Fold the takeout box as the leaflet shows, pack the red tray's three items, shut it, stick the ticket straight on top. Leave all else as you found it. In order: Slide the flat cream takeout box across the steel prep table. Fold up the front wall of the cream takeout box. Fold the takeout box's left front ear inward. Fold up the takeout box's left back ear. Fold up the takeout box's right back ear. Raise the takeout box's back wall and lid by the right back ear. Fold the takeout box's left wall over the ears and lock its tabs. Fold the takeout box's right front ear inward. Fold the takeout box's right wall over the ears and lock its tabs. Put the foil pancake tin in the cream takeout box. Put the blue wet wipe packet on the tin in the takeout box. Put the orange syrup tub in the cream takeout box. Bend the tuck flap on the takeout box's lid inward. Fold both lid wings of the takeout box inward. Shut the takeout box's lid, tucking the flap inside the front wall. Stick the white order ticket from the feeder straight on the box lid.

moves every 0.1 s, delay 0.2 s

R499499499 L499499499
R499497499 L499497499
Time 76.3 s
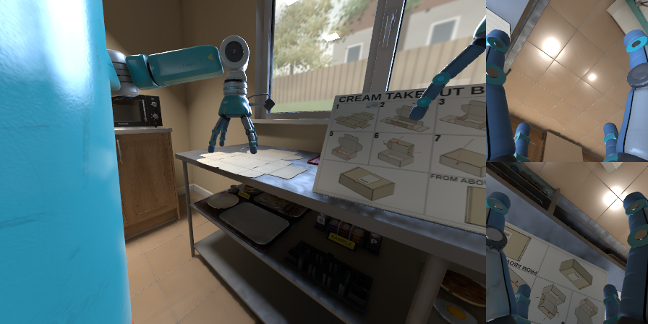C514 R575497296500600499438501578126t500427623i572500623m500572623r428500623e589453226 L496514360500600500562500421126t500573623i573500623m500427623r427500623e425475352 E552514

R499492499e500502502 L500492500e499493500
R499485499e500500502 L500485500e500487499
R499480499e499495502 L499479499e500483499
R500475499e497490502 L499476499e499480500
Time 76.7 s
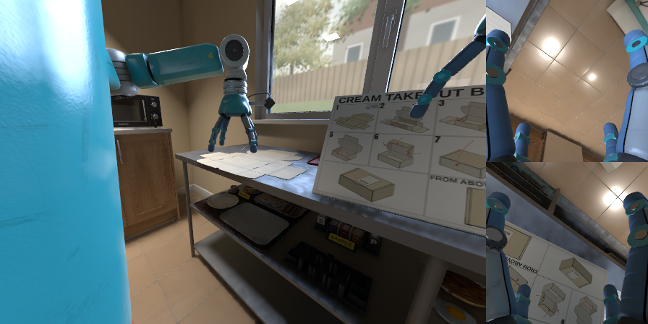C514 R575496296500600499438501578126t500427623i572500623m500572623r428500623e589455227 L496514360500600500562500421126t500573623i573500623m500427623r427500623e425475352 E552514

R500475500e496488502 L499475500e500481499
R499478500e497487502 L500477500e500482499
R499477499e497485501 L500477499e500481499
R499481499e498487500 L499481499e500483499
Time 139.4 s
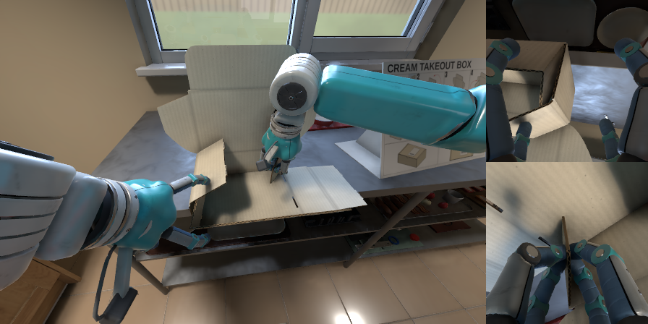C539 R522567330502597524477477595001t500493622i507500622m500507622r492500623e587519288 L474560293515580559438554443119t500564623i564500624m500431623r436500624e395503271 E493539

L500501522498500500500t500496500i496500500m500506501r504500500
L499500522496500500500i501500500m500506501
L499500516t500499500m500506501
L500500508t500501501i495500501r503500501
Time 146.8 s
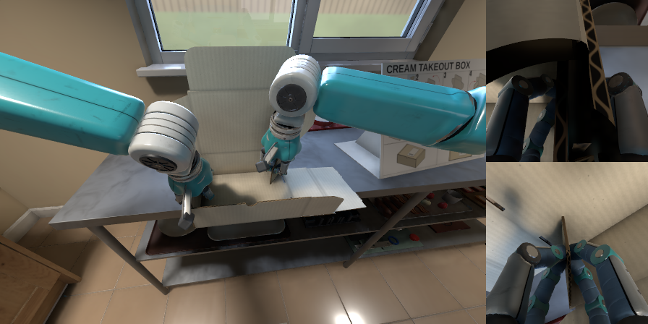C539 R522568329502597524477477595000t500493621i507500622m500507622r492500623e587519288 L475574319496590543439531427014t500515619i512500618m500488618r485500619e413495283 E493539

Lm500499501
Lt500501500
Lr502500499
Lr502500500
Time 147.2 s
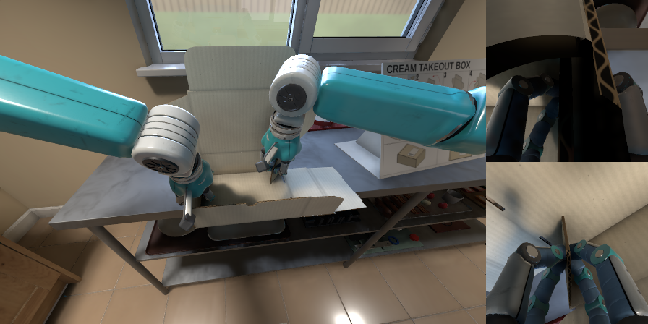C539 R522568329502597524477477595000t500493621i507500622m500507622r492500623e587519288 L475574319495591542439531427015t500516619i512500618m500487619r485500619e413496283 E493539

Li501500501
hold
L500500501500500500500t500498500i499501500m500502500r504501499
Li498500500
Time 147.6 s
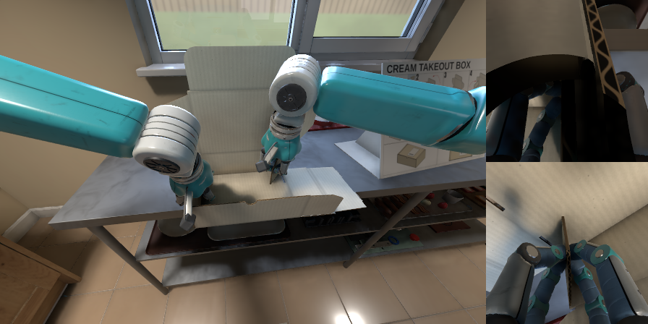C539 R522568329502597524477477595000t500493621i507500622m500507622r492500623e587519288 L475575319495591542439531427016t500517619i513500619m500487619r484500620e414496283 E493539

Lt500497500
Li497500499m500503499r505501499
L500499501500500500500r505501499
Lr505501498
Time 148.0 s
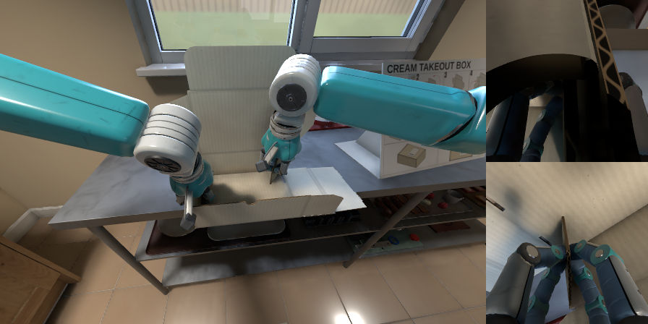C539 R522568329502597524477477595000t500493621i507500622m500507622r492500623e587519288 L475574319495591541440530426015t500516620i513500620m500487619r485500620e414496283 E493539

Lr505501498
Lt500497499i498500499r505501498
Lr504501498
Lt500499499i499500500m500502499r502501499
Lt500500499i499500500m500501500r501500500
Lt500502500i501500500m500499500r499500500
Lt500503500i503500500m500497500r497500500
L500500500t500504500i504500500m500496500r496500500
Lt500508501i510500501m500489501r491500501
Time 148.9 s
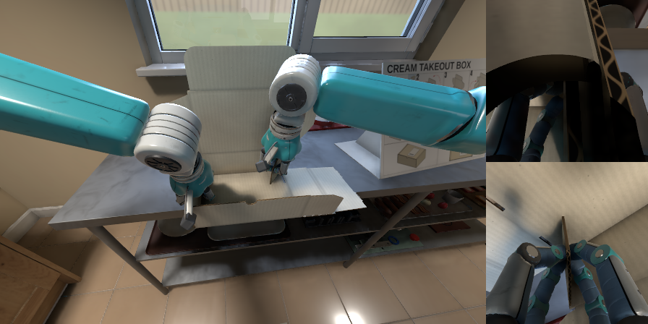C539 R522568329502597524477477595000t500493621i507500622m500507622r492500623e587519288 L475574319494591541440530426017t500517620i513500620m500487620r484500621e414496283 E493539

Lt500508502i512500502m500486502r488500501
Lt500507503i511500503m500488503r490500502
Lt500505501i508500502
Lt500503501
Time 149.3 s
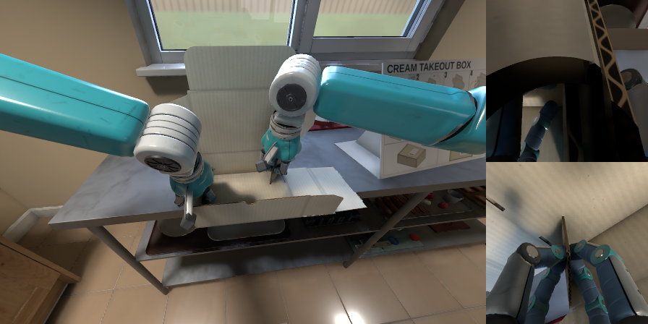C539 R522568329502597524477477595000t500493621i507500622m500507622r492500623e587519288 L475574319494591541440530426036t500525622i523500621m500476621r475500622e414496283 E493539

R501505500t500516489i476500482m500475481r527500480 L500495500498501499500t500503500i506500501m500497500r498500500
R501502499t500502499i497500499m500497499r503500499 L499485500493502498500i506500501m500498500r498500500
R500500499t500499500i501500500m500501500r499500500 L499473501488501497500t500502500m500498500r498500500
Rt500498500i502500500m500502500r497500500 L500461500484500497500
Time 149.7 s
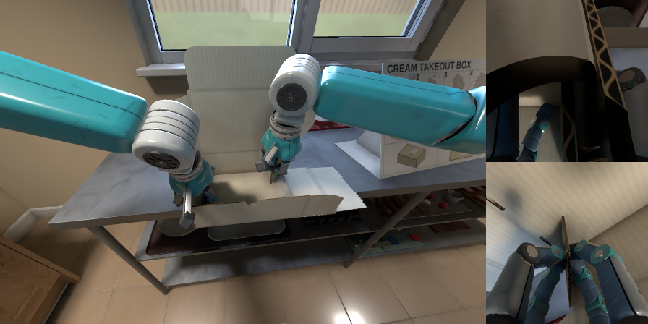C539 R522568329502597524477477595001t500493621i507500622m500507622r492500623e587519288 L475573318496592539439528426046t500530623i529500623m500470623r470500623e413495283 E493539

Rt500497499i503500499m500503499r496500499 L501459499484500498500t500501500m500498500r498500500
Rt500493500i508500500m500508500r491500500 L503466501486501499500
R501494499t500491500i509500500m500509500r491500500 L509478505491501499500
R501483498t500487501i511500501m500512501r489500501 L520489511498500500500
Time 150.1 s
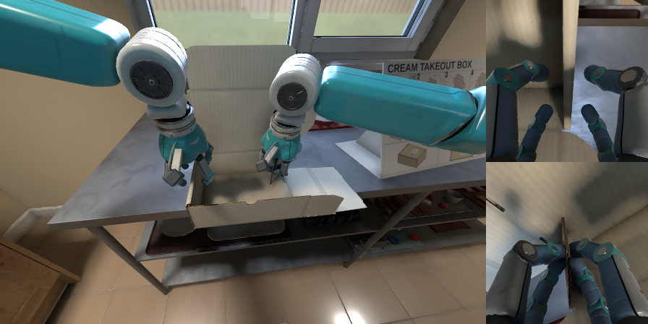C539 R522568329501597523477478595008t500489621i510500622m500510622r489500622e587519287 L475557318500598518439514422049t500531623i532500623m500469623r468500623e410485285 E493539

R502475497t500491501i508500501m500508501 L527499515503500501500e530499507
R504473495t500493501i508500501m500507501r493500501 L529505516505500500500
R509476493t500494501i508500501m500507501r493500501 L523513513504500500500t500502500i502500500m500498500r498500500
R517482490t500496500i506500500r495500500 L512525507
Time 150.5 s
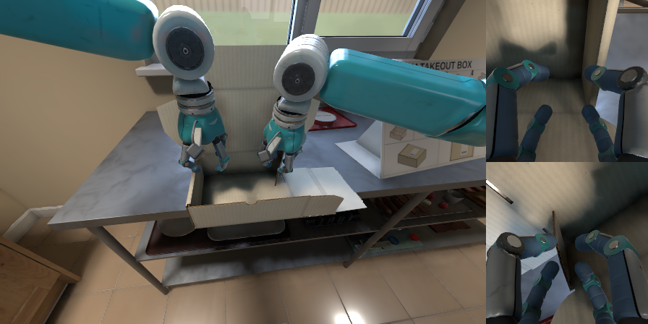C539 R522561328501597523477478595032t500476622i521500623m500522623r478500623e588518288 L484554323500599515439512422050t500532623i532500623m500468623r468500623e418483287 E493539

R524489488t500495500i506500500m500507500r494500500 L505534502501500500500t500504500i504500500m500497500r497500500
R528493486 L502539500
R528494485t500495500i505500500m500506500r494500500 L500536499i503500500m500498500r498500500
R527494487t500497500i504500500m500504500r496500500 L499528498
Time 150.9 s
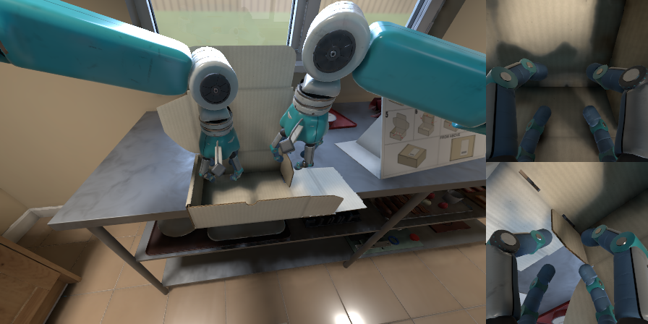C539 R531554323501597523477478595045t500471623i528500623m500529623r472500623e595516287 L489567326500598518439514422056t500535623i534500623m500466623r465500623e428489287 E493539

R520496490 L500517499
R510498495 L499511499t500501501i501500501
L499511499
Li501500502
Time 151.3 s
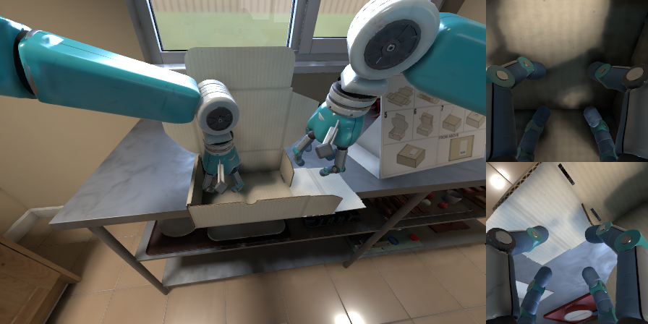C539 R541552319501597523477478595053t500467623i533500623m500533623r467500623e606516283 L489575327499598518439514422058t500536622i536500622m500464623r464500623e431496285 E493539

hold
Lt500501502i502500502
hold
Li502500502
Lt500502502i502500502
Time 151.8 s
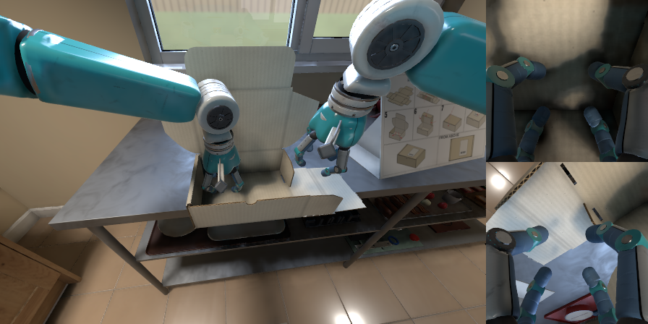C539 R541553319501597523477478595053t500467623i533500623m500533623r467500623e606516282 L489575327500599517439513422058t500536622i536500622m500464623r464500623e431496285 E493539

Li503500503
hold
Lt500502502
R500500500500499500500t500498500i502500500m500502500r498500500
R499500492503491503500 Li504500502
R499500482506482507500t500497500i503500500m500503500r497500500 Li504500502
R500500475507477510500t500497500i503500500m500503500r497500500 Lt500503501
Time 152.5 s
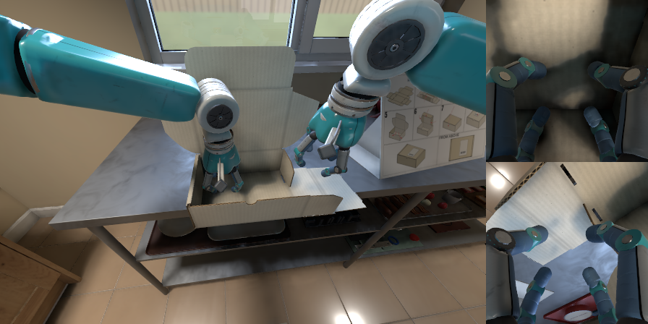C539 R540553318500597524475477594055t500466623i534500623m500534623r466500623e606516282 L489575327500599516438513422058t500536623i535500623m500464623r464500623e431496285 E493539

R500501473508474511500t500497500i503500500m500503500r497500500 Li505500502
R499502476508473511500t500496500i504500500m500504500r496500500
R499503480508473511500 L499511499
R499505485508473511500t500496500i505500500m500505500r495500500
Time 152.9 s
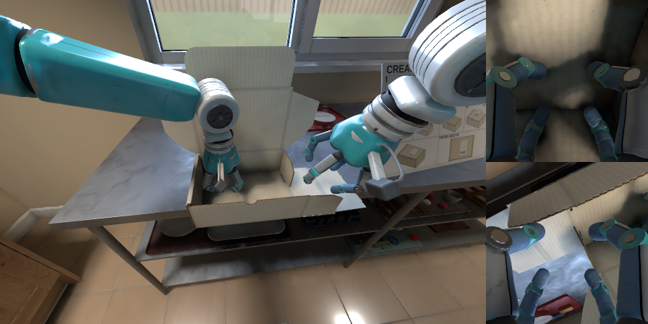C539 R540553307476592530448462576061t500463623i537500623m500537623r463500624e619515272 L489575327500599517438513422058t500536623i535500623m500464623r464500623e431496285 E493539

R500506489509473511500m500503500e526480481 Li506500502
R500508494509473511500t500495500i505500500m500505500r495500500
R499508498508473511500t500497500i503500500m500503500 Lt500504501
R499507502507474511500t500496500i504500500m500504500r496500500
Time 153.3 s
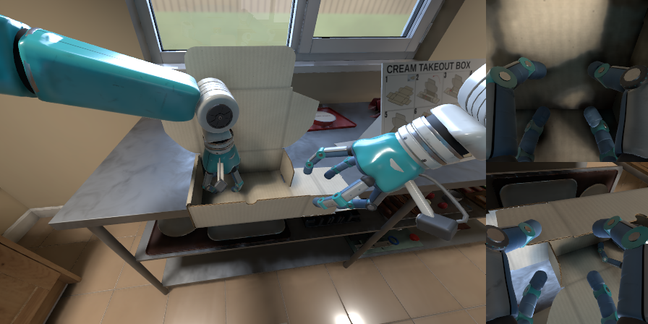C539 R539555300449582525431444545069t500459623i541500623m500541623r459500623e632509262 L489575327500599517438513422058t500536623i535500623m500464623r464500623e431496285 E493539

R500505506507475510500m500503500 Li507500502
R501502514505478509500e498491511
R501500520502480509500e492506509
R496498523501481510500i501500500
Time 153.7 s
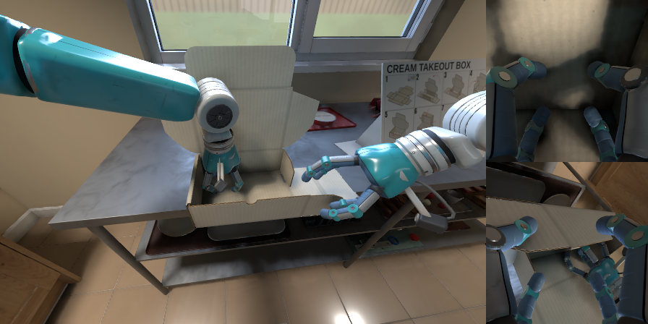C539 R538558301430571510430430511077t500454623i545500623m500545623r455500624e636500263 L489575327500599517438513422058t500536623i535500623m500464623r464500623e431496285 E493539

R487495526500484512500 Li508500502
R477494524500489512500
R470496515500495510500
R467497503500499506500 Lt500505501i509500502
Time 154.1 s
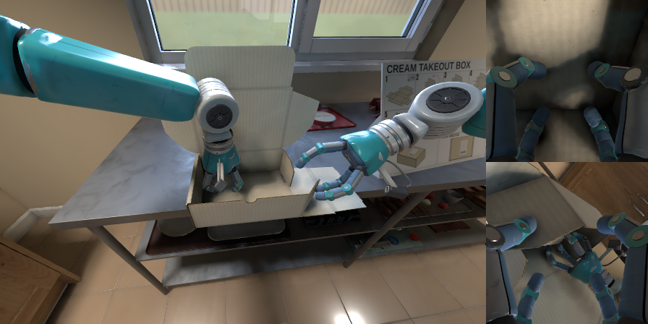C539 R535557311420559492441419495079t500453623i546500623m500546623r454500623e630505268 L489575327500599517438513422058t500536623i535500623m500464623r464500623e431496285 E493539

R468498491500500503500
R472498482
R479499477t500501501
R487500481e501499500
